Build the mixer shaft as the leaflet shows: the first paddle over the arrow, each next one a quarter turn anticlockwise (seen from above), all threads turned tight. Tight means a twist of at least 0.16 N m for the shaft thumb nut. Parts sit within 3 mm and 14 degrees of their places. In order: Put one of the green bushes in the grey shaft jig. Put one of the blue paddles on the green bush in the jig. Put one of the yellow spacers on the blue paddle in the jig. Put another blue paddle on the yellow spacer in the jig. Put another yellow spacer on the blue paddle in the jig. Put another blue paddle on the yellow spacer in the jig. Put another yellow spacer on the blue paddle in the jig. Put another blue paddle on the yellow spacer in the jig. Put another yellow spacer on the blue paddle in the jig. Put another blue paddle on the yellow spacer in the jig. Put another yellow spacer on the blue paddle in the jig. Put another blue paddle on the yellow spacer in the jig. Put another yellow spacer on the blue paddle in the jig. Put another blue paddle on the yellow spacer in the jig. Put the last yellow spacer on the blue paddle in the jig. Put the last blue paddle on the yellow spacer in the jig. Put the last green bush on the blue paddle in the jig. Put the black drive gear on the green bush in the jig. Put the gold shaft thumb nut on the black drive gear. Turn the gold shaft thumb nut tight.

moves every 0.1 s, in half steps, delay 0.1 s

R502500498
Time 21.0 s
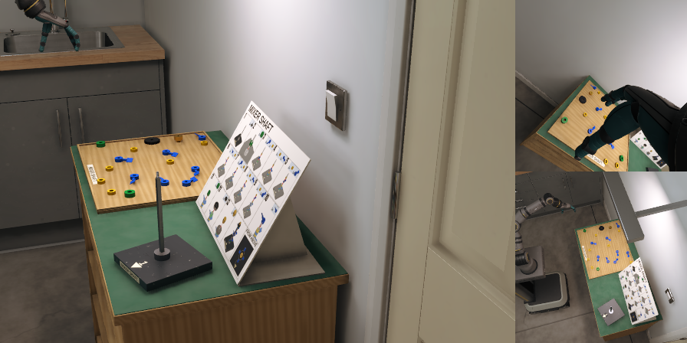C522 R349609756500600500597500526081t513490603i518589604m503590605e264582701

Rm500499500
Ri498500500m500484499
Ri496500500m500463488
Ri496500500m501453468
Ri497500500m502464463
Rm501483472
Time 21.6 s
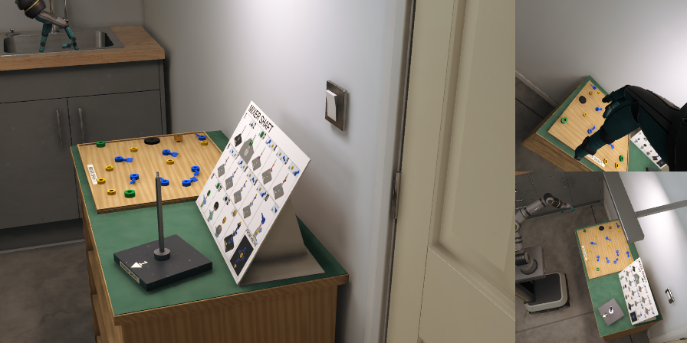C522 R349609756500600500597500526065t513490603i514589604m504546585e264582702

hold
Rm500498494
Rm500500496
R500496496
R501490492502502500500
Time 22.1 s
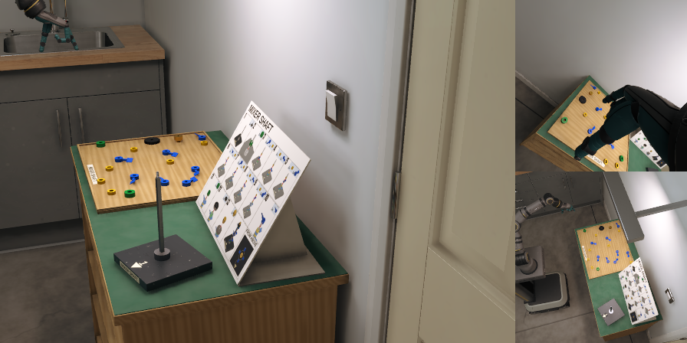C522 R349609756500600500597500526061t513489603i513589604m505536563e264582702

R499478486504502500500
R500462478508504499500
R498448466512506499500
R497434454518510499500
R496424440522512502500
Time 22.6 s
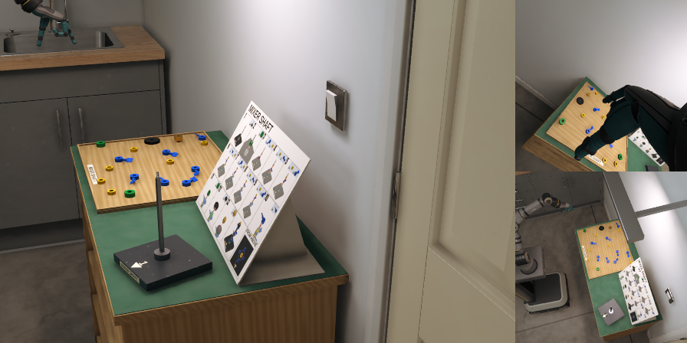C522 R349603753501600505597498523061t513489603i513589604m505537563e263580699

R499416424526516504500
R502416408528518508500
R510420392531520512500
R516430383535522516500
R524436381541522517500e505468424
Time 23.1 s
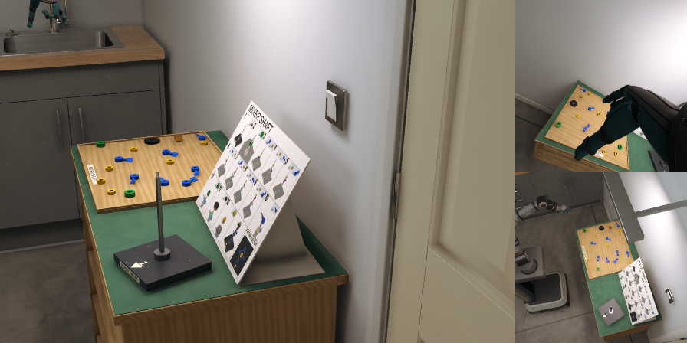C522 R349586737499597523599499512061t513489603i513589604m505537563e260573688

R536444384547524515500e512472421
R548458385549526517500e522474417
R562480384551528522500e534478418
R576510385548530527500e546482421
R586544388546532535500e557488426
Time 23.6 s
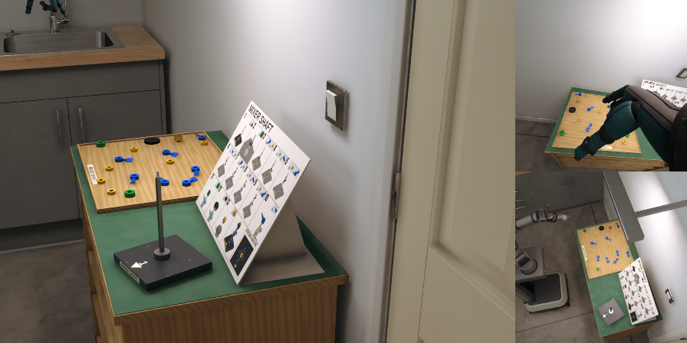C522 R357576715494584554599510496061t513489603i513589604m505537563e263568672

R594582392541534541500e571496435
R597618401537534547500
R594652412528536552500
R586678422520538556500e594516479
R571700431510540557500e594522497
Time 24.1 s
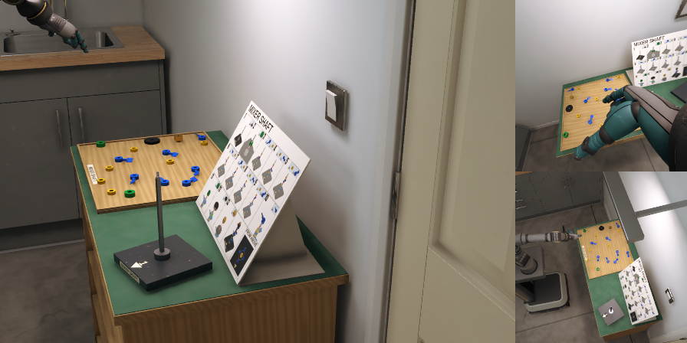C522 R375595696487563577588543480061t513489603i513589604m505537563e277567659

R554716440498542556500e593528519
R536722440486542553500e588532536
R518716437476542550500e581536552
R503700434467540544500e571540567
R491680435459540537500e558544582
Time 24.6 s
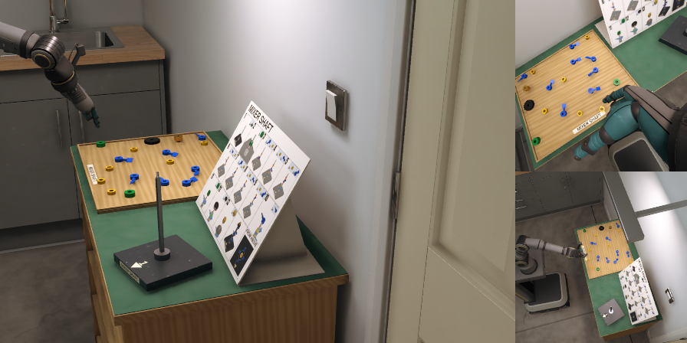C522 R384638683486560579557570457061t513489603i513589604m505537563e296573662

R484656439452540529500e541548597
R482626443447540516500e522548610
R486588443442540504500e504550617
R492548443440536494500e486548617
R495518454443532484500e470550614
